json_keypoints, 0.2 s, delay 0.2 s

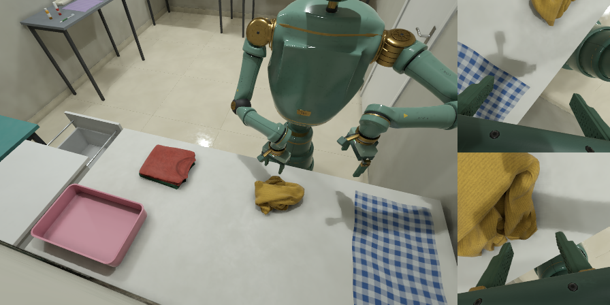R 367 -71 101, 0 1 -100, -36 -93 -1, 62. L 370 196 261, -1 0 -100, -93 -36 0, 110. Base. Camera 993 -38 964, -58 -23 -78, -32 95 -3
{"right": {"points": [366.9, -72.3, 220.8, 381.6, -32.7, 101.2, 351.8, -109.0, 100.3]}, "left": {"points": [370.4, 196.1, 380.7, 309.0, 173.1, 261.0, 430.4, 219.6, 260.4]}, "base": [0.0, 0.0, 0.000]}

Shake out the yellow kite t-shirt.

{"right": {"points": [366.0, -73.1, 210.5, 381.3, -32.0, 90.9, 350.4, -111.2, 90.0]}, "left": {"points": [370.4, 195.9, 380.7, 309.0, 173.0, 261.1, 430.4, 219.5, 260.4]}}
